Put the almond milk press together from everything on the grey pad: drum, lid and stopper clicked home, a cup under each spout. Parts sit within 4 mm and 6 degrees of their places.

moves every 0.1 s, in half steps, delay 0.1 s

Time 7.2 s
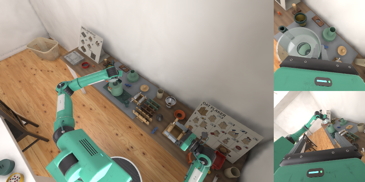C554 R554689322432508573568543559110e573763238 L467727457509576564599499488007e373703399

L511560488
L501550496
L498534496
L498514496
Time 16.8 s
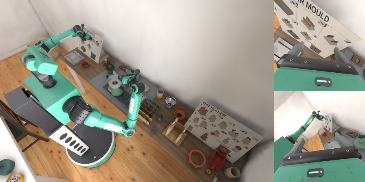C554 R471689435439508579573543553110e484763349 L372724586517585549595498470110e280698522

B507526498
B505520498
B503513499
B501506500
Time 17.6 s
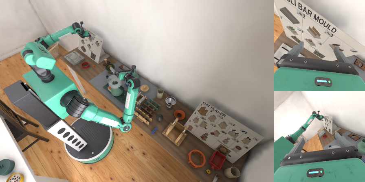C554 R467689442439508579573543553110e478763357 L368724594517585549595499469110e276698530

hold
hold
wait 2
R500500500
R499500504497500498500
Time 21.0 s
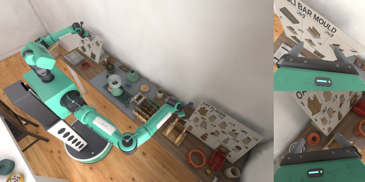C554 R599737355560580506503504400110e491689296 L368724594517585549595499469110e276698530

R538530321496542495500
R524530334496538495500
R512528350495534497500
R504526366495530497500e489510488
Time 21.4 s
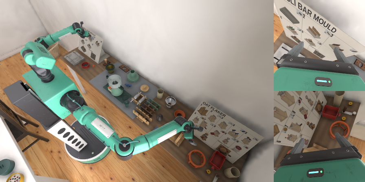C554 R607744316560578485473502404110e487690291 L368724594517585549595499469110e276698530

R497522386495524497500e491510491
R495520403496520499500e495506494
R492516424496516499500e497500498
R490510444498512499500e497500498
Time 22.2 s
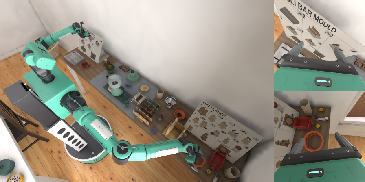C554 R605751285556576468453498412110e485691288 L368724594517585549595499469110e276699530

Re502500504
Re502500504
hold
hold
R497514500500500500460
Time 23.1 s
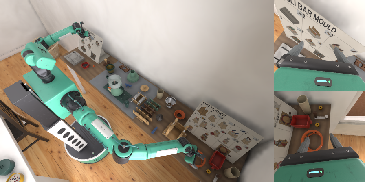C554 R605759285556576468452499412053e486692290 L368724594517585549595499469110e276699530

R496524499500500500500
R497510500
R497502500
hold
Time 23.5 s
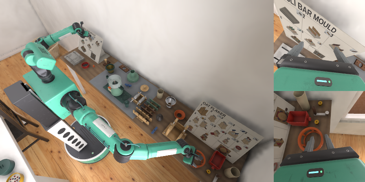C554 R605764285556576469452499412038e487692291 L368724594517585549595499469110e276699530

hold
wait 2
R496496499
R494494501
hold
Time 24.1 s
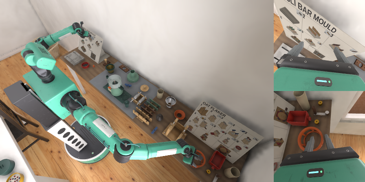C554 R605763285556577469452499412038e487692291 L368724594517585549595499469110e276699530

hold
hold
R502514487502500501500
R507530476
R507534483502500501500
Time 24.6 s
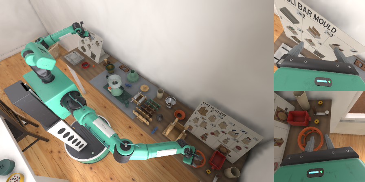C554 R605766283556577469452499412038e488693292 L368724594517585549595499469110e276699530

R501528496
R496514499
hold
R497496500
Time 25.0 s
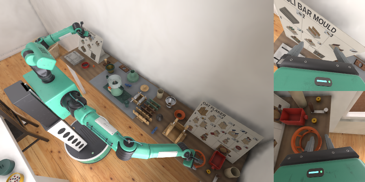C554 R606771282555577469452500412038e490694294 L369724594517585549595499469110e276699530

R498496499500500500462
hold
hold
hold
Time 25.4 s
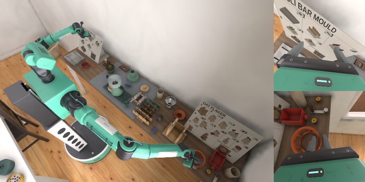C554 R606771282555578469452500412008e490694294 L368724594517585549595499469110e276699530

hold
hold
R497494500 L500500497500500500460
R497472500500498500500 L511508484500502500460
R497446500500496500500 L526520467501506498460
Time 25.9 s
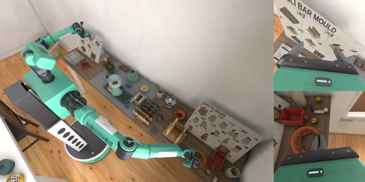C554 R606770282555578469452499412007e489693293 L369724593517585549595499469089e276699530

R497418505500492500500 L540530450501512498460
R494398508501488498500 L552536436501518498473
R494390513501484498500 L559542429504522498500
R491390520498482499500 L562544426505524496500
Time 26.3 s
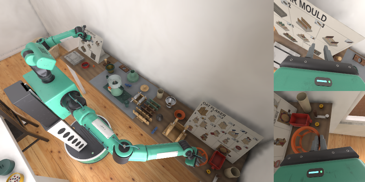C554 R606752283557578474459500409007e483691287 L379731582523585548591498459032e279702531

R489392529498482499500 L562542426502526497500
R485394536501480498500e484502481 L563542427502526497500
R479398544501478498500e486506485 L563544427504528498500e529520508
R473402552500476500500 L562542426504528498500e531520507
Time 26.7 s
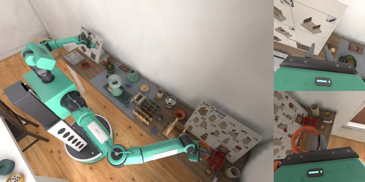C554 R603729290561577482473500404007e478691282 L394741565534583545582498443032e284707532

R471410563500476500500 L561540428503526495500e533526506
R463420570500476500500 L560544425503526495500e540530506
R460426577501474498500 L561542428502522497500e547532506
R454434583503472500500 L558540428501520498500e550532506
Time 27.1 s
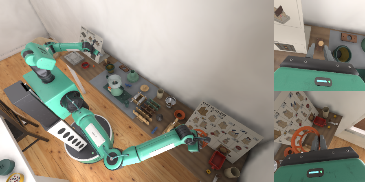C554 R597711305563577494491499400007e476691280 L408751549544580540569499427032e292714534

R451444588502472501500 L551534438501516498500e547530503
R447452590500470500500 L541530448501510498500e543528501
R443458595500470500500 L529522462501504498500e536522501
R441466595502470501500 L518514474
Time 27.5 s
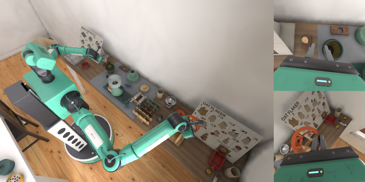C554 R586699324563577508513499401007e476691279 L419758537548580536561499421032e302719534

R438474596502468501500 L508504486
R435478596502468501500
R432484597502468501500
R432488597502468501500
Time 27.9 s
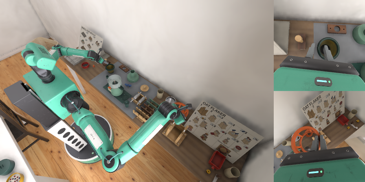C554 R573694344559577522536500407007e476691279 L421759534548579537561499421032e303720534

R431494595502468501500
R429498594502468501500
R426500595502468501500
R425502594502468501500
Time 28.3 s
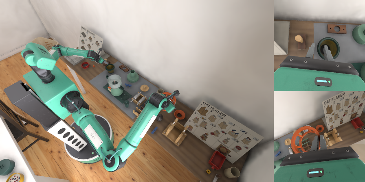C554 R559693364552577536557500418007e477690281 L421759534548579537561499421032e303720534

R424504591500468500500
R422506590500468500500
R422508590502468501500
R422510587502470501500
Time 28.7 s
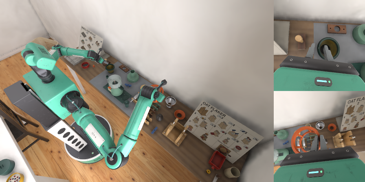C554 R542694384543577547575499433007e481689284 L421759534548579537561499421032e303720534

R419514585500470503500
R418514582500470503500
R418514582502472501500 L498500499
R418516579500474500500
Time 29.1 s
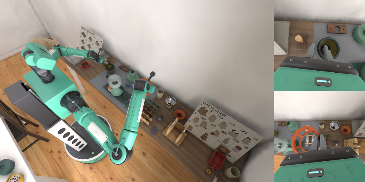C554 R526697403530577556587501451007e486689290 L421759534548579537561499421032e303720534

R417516576500474500500e532494542
R416516575502474501500e533488543 Le500498500
R414518574502476501500e534490549
R415520572501476498500e535490554
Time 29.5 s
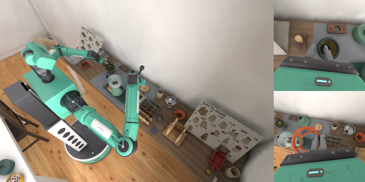C554 R508701420519577561595501469007e494687300 L421760534549579537561499421032e303720534

R413524571500478500500
R413522568500480500500
R412524566502482501500
R414526564502482501500
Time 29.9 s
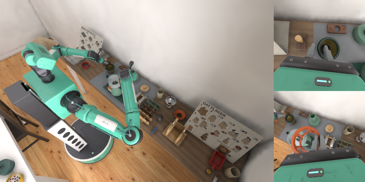C554 R489707435509577563599500485007e502685314 L421760534548579537561499421032e303720534

R413528561500486500500
R414530560500490500500e531494588
R424530549
R439528538
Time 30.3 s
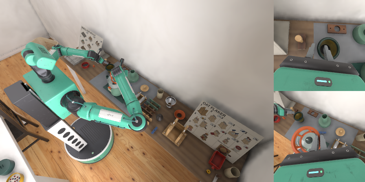C554 R471714449503577564600501494007e508684333 L421760534549579537561499421032e303720534

R463530521
R483528507502498501500
R496516499
R500504497500500500500
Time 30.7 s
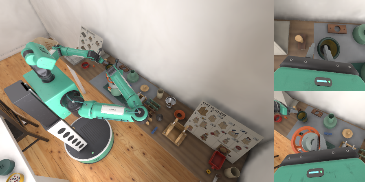C554 R464720453503577564600501495007e509687339 L421760534549579537561499421032e303720534

hold
hold
hold
hold
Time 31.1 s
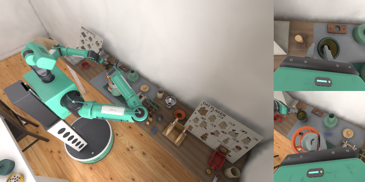C554 R464720453503577564600501494007e509687339 L421760534549579537561499421032e303720534

R498498496 L497498500
hold
R500498497
hold
hold
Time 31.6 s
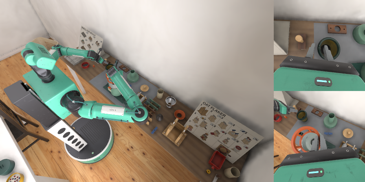C554 R464720453503577564600501494007e509687339 L421760534549579537561499421032e303720534

R503502502498498499500
R507508505
R505512503
R500516500
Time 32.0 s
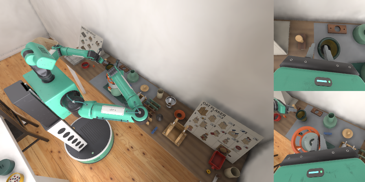C554 R466722454503578563600500495007e509687339 L421760534549579537561499421032e303720534

R500520497
R498522496
R498526499e500506500
R498528499
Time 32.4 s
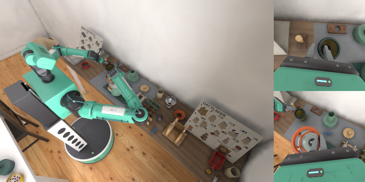C554 R466728454503578563600500495007e509689339 L421760534549579537561499421032e303720534

R498526499
R498526499
R498526499
R498522499
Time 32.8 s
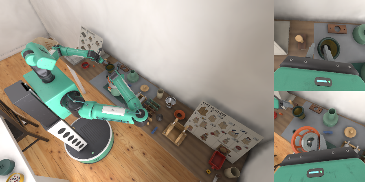C554 R466734454503578563600500495007e509692339 L421760534549579537561499421032e303720534

R498518499
R498512499
R498506499
hold
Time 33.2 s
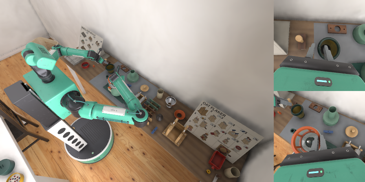C554 R466737454503578563600500495007e509694339 L421760534549579537561499421032e303720534

hold
L507514500
L513530502
L510532500
L503526500
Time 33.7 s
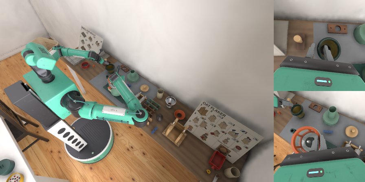C554 R466737454503578563600501495007e509694339 L423764535548580536561499421032e305723534

R498500499500500500500 L498514499
hold
hold
R498500499500500500517 L498498499499500502468
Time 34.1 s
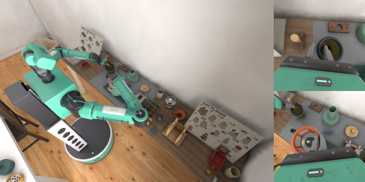C554 R466737454503578563600500495007e509694339 L423767535549579537561499421032e305724533

hold
hold
hold
R500494497 L498494499
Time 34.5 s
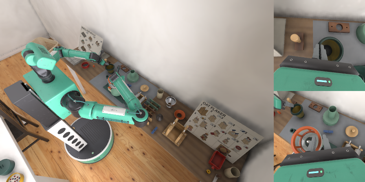C554 R466737454503578563600501495024e509694339 L423767535548580536561499421004e305724533

R501480496 L500474497501502498500
R507466490500504500500 L501448496501504498500
R530472472500514500500 L502420490500508500500
R554488455500524500500e487490442 L507402483500514500500e510454514
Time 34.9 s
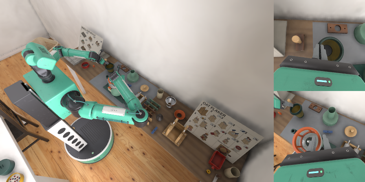C554 R467733453504578563600501493024e508692335 L423760534549580535560499420004e305720535

R566502444500530500500 L513396470500518500500e517452514
R569508443499534502500 L520398458500520500500e527456514
R567512447499536502500 L522404447500524500500e536466511
R562512450499538502540 L525410440498526499500e540468509
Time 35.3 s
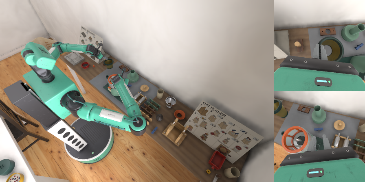C554 R482734441518578560595501470024e504691320 L426738527553580528547500412004e310710537

R556510451498538499540 L531418431498526499500
R552508454498538499536 L533424425500526500500
R551510455500538500500 L536432418500528500500
R551512455499536502500 L536440413498528499500
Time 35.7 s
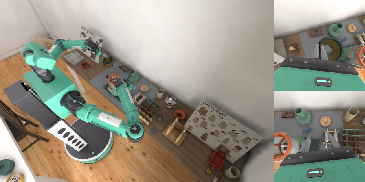C554 R495736430534579551583501444070e501692313 L433720512558580517529500404004e323704539

R548512456499536502500 L537446409500526497500
R547510457498538499500 L539452406500526497500
R546510459497538500500 L541462404500524500500e581478489
R546510459499536502500 L541472404500522500500e583478483
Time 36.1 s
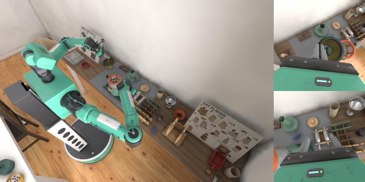C554 R506739421546580539564501423070e499693309 L442709491561579505509499400004e340699537

R544512458500536500500 L540482401498520499500e581488479
R543512457498538499500 L538494404498518499500e576494475
R544512458497538500500 L531516421500512500500
R544512458499536502500 L522532444501506498500
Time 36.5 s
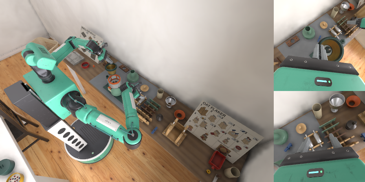C554 R516742411554580524539501408070e498693307 L452707471560580496495499400004e357696532

R544514455499536502500 L509538470
R544512455498538499500 L500530490498502499500
R545512453498538499500 L496516499
R548516453497536500500
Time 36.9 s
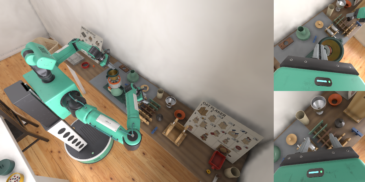C554 R527746402558581507512500401070e497693306 L454715465561579495492499400004e359701531

R551518448499536502500
R553520445500538500500
R557522443498538499500
R561526440497534500500
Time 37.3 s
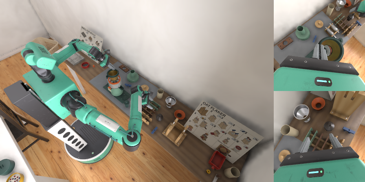C554 R539751390557581490484499401070e496694304 L454715465561579495492499400004e359701531

R558530445499526502500
R548530453500518500500
R530526467 L496498499
R514522483
